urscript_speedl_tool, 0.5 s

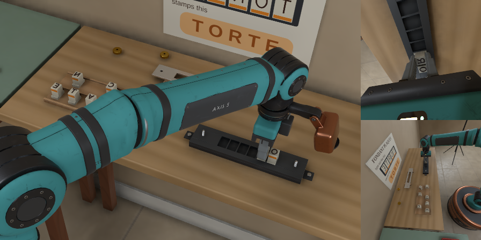R 210 858 759, 0 100 0, 41 0 91, 21. Camera 897, 2 71 70, 100 -2 0

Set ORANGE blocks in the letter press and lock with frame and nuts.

speedl(in_tool([0.001, 0.000, 0.000, 0.00, 0.00, 0.00]), a=5)
rq_move(181)
